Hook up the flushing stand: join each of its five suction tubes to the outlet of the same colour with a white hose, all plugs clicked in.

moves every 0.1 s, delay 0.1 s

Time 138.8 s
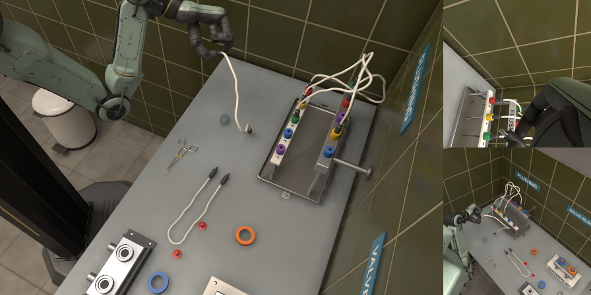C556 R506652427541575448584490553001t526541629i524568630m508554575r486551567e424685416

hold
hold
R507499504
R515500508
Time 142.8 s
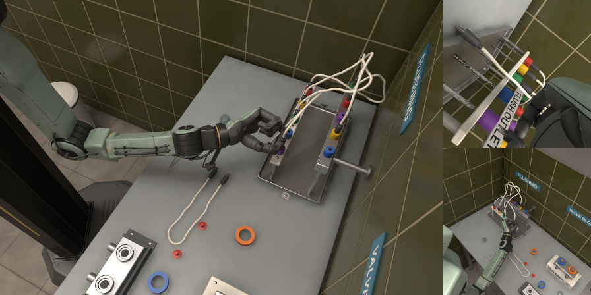C556 R548684380593502462538505593001t527541628i525568630m508554575r486552567e402694389

R502503501497500502500
R501503501498500502500
R500503501
R500504501t500514493i502488493
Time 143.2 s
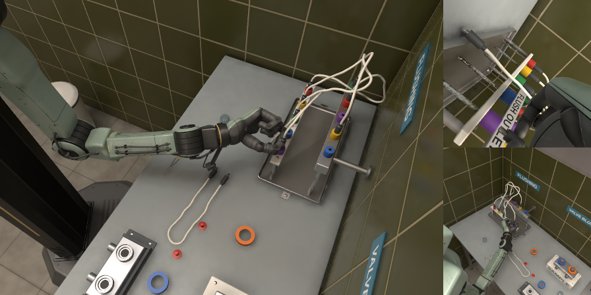C556 R549685381592503462537508592001t527541628i525568630m508554575r486552567e402694389

R500506500
R500505500
Rt501515493i501486492
Rt501518490i501483489
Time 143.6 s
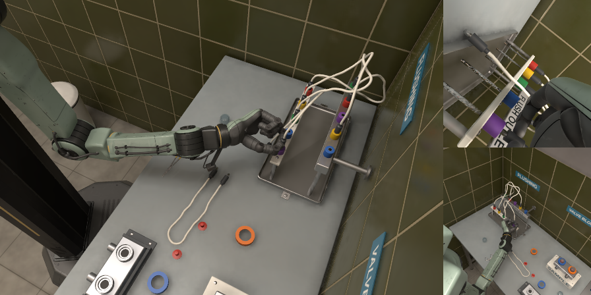C556 R549686381593503462537508592000t526541628i527568630m508554575r486552567e402694389

Rt502521488i501480486
Rt502524486i500477483
Rt504526484i504475482
Rt504529482i506474480
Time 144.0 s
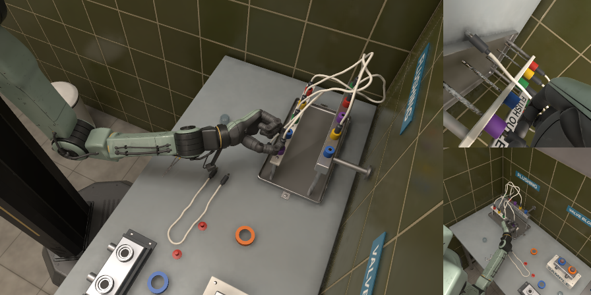C556 R549687381593504462537508592000t525542628i525568630m508554575r486552567e402694389

Rt503527484i505475482
R501502500t503523487i505478486
R501505500t503526485i505476483
R501509500t504528482i507474480
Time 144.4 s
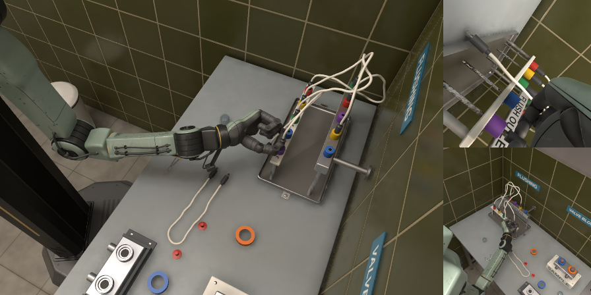C556 R549687381593503462537508592000t525542628i524568630m508554575r486552567e402694389

R501512499
R501513498
R500516497
R500519496t502528482i506473480
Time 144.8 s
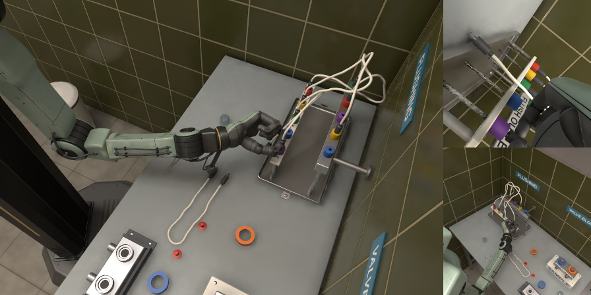C556 R549689381593503462538508592000t524543628i524568630m508554575r486552567e401694389

R500519495
R499520495
R499518495
hold
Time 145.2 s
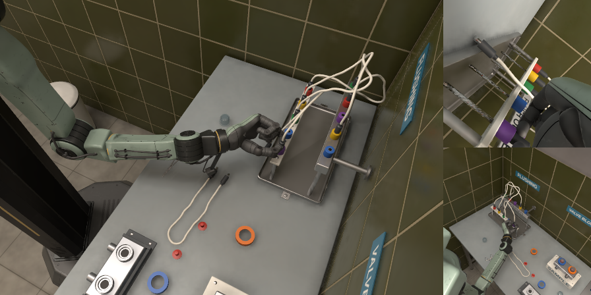C556 R548691380593503462537507592000t519543628i524569631m508554575r486552567e401694389

R500516495
hold
R500513496t505517490i504481489
R501505500t501503499i501496499
R502500503t500499500i500499500
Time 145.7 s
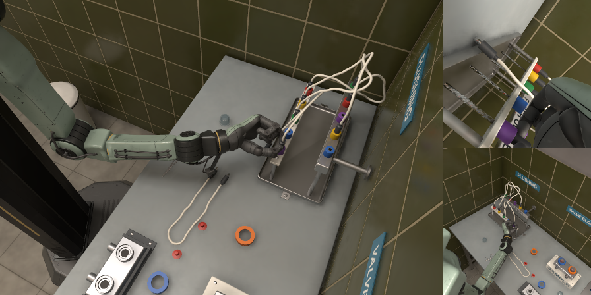C556 R548691380592503462538507592000t519543628i524570631m508554575r486552567e401694389

R502500502i500501500
Rt500500499
Ri500501500
R501499501t500497500i499504500
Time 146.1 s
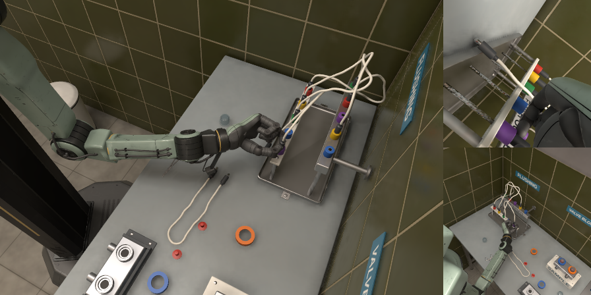C556 R549691381592504462538508592003t519541628i524571631m508554575r486552567e401694389

Rt502493500i499508499m500499506r500498505
Rt503493500i499506499m500499507r501496508
Ri500502500m500501508r501497509
R499500500t502499501i500501500m500500507r500499507
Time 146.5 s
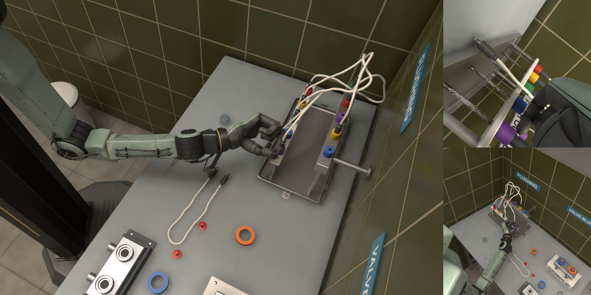C556 R549691381593504462537508592012t521534628i523578631m508553581r486549573e401694389

R494500501t501501501m500500506r500500505
R487499504t501500501i500502500m500499505
R478498508501499501500t500498500i500503500
R470498510502499502500
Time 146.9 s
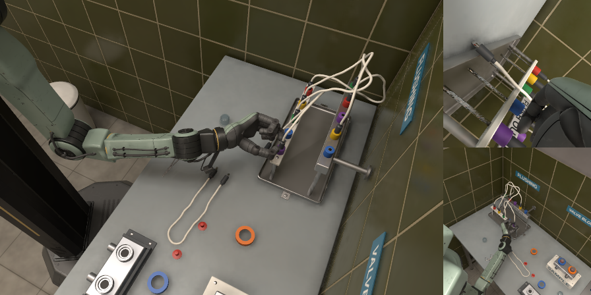C556 R545690382593504462537508592013t523534629i523579631m508553589r487548579e396695390

R463505506507498507500
R460512501513497512500
R462513499514498515500
R465512499513498515500
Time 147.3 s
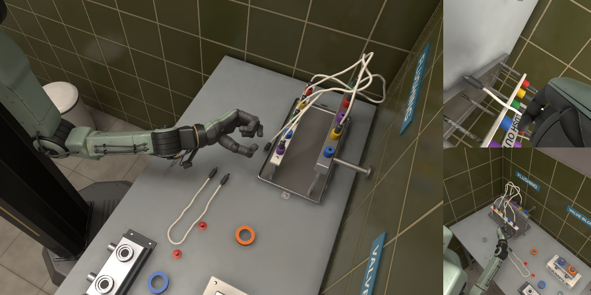C556 R529694385592521467533500594016t522532629i523581631m508552589r487548579e384695392

R471510499511499512500
R479508499508500509500
R489505500505500505500
R496502499502500502500
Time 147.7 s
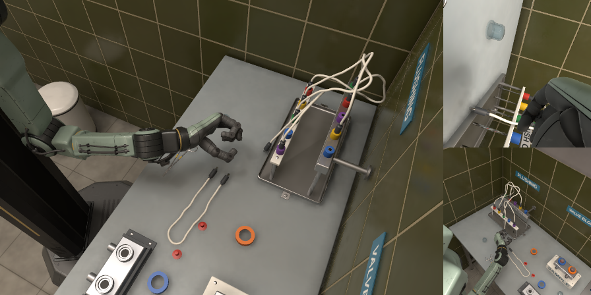C556 R517698385588539473533492594016t522532629i523581631m508552589r487548579e379695394

hold
hold
R505499504499499502500
R511498508497499504500
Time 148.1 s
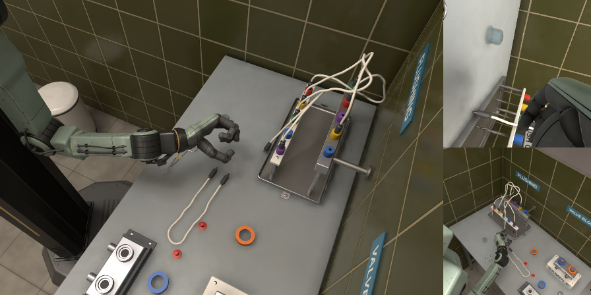C556 R517699385587541473533492594016t522532629i523581631m508552589r487548579e380695393

R519504512495499507500
R526511516493498510500
R532513519491498513500
R535511522489499514500
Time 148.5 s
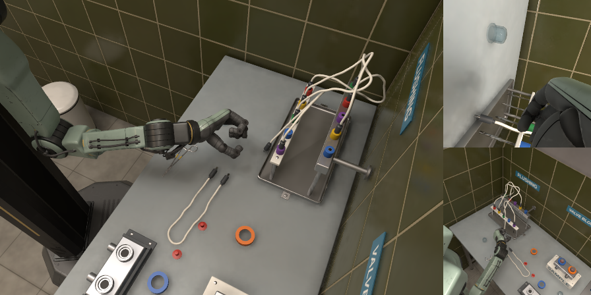C556 R526702391582549471531504595016t522532629i523581631m508552589r487548579e394695390

R532508523490499514500
R528506521492500512500
R520508513494500508500
R512510506497500504500
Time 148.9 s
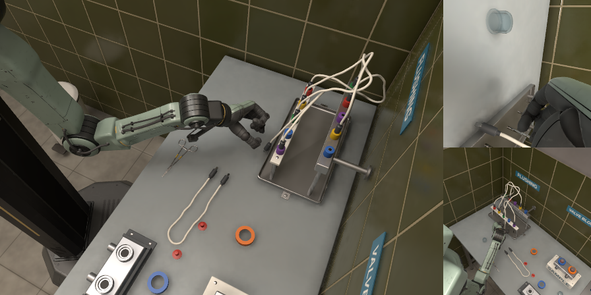C556 R539706399572559463528524593016t522532629i523581631m508552590r487548579e413692392

R505507502
hold
hold
R499508500
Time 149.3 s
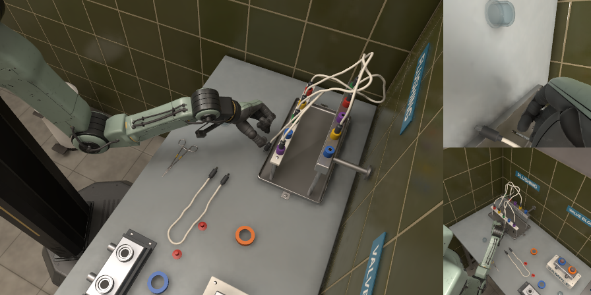C556 R541709400571560463527526593016t522532629i523581631m508552590r487548579e415691392

R499517500
R502521498
R506521497500499500500
R508518496
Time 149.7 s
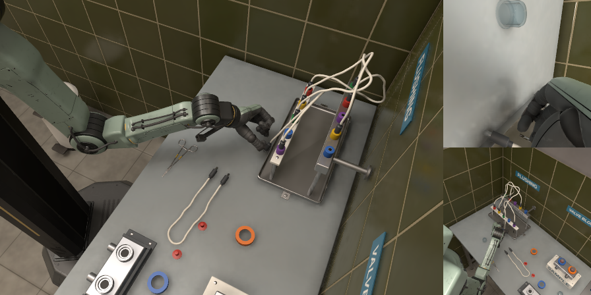C556 R542716400571560463527526593016t522532629i523581631m508552590r487548579e413691392

R509513495
R505507497
R501502499
hold
